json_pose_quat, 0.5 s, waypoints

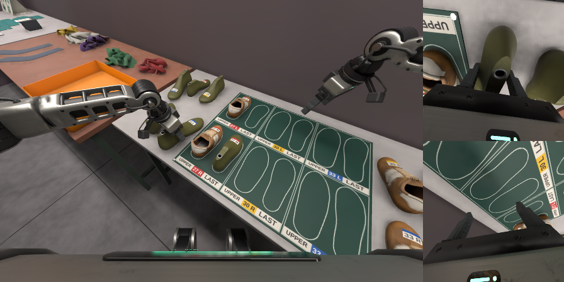R 518 -371 126, 21 11 -97, -48 88 -1, 96. L 473 137 23, 18 -16 -97, 68 73 0, 57. Base. Head 0 53. Camera 114 0 447, 61 0 -80, 0 -100 0
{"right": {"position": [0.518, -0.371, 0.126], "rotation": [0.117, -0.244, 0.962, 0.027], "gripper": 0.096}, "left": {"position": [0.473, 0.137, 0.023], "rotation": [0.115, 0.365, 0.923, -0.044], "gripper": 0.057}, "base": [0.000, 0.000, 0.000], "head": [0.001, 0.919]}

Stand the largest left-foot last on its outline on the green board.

{"right": {"position": [0.519, -0.371, 0.125]}, "left": {"position": [0.482, 0.130, 0.045], "rotation": [0.114, 0.327, 0.937, -0.039], "gripper": 0.047}}
